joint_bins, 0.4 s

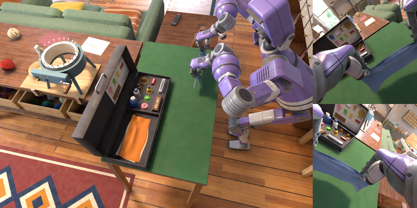R joints 142 45 -85 136 -108 94 -86, 450 -91 158, 1 4 -100, 100 -7 1, 0, tips 16 34 124, 21 46 124, 3 43 124, -12 47 121. L joints -24 134 77 134 74 -76 88, 460 85 155, 1 -5 -100, -100 7 -1, 0, tips 17 -36 124, 21 -49 125, 5 -45 124, -13 -47 122. Torso joints 272. Base. Camera 490 908 1096, 13 -53 -84, -98 -18 -4

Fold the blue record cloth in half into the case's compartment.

128 128 128 128 128 128 128 0 128 128 128 128 128 128 128 128 128 128 128 128 128 128 128 128 128 128 128 0 128 128 128 128 128 128 128 128 128 128 128 128 128 131 177 128
